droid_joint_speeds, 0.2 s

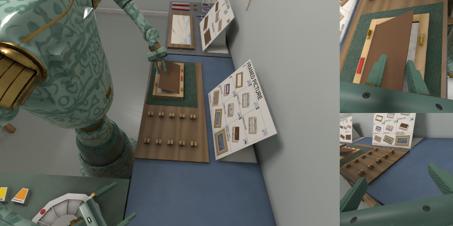R joints -40 33 26 96 -64 71 -129, 276 -386 139, 72 67 -18, 68 -73 1, 110. L joints 6 78 -49 102 -49 29 -144, 340 335 87, 37 -64 -67, -88 -1 -47, 35. Torso joints 427. Base. Camera 412 -511 799, -1 60 -80, 100 7 4

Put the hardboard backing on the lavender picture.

[0.00, 0.00, 0.00, 0.00, 0.00, 0.00, 0.00, 0.00, -0.07, -0.17, 0.00, -0.17, 0.01, 0.01, -0.17, 0.68, 0.000, 0.000, 0.000, 0.00]
